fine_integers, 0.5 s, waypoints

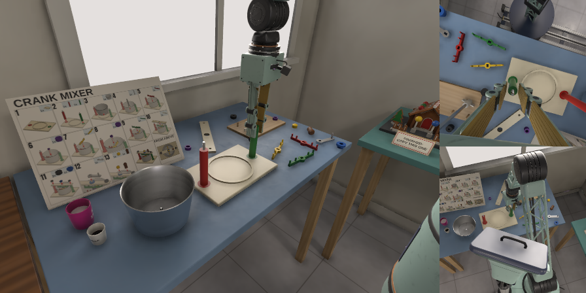R 610 182 129, 0 0 -100, -46 89 0, 35. Base. Camera -10 607 488, 78 -37 -51, -41 -91 3
60974,18197,12936,7497,-30483,15,3484,0,0,0

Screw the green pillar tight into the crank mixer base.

60974,18197,12954,13938,-28130,24,3476,2,2,0
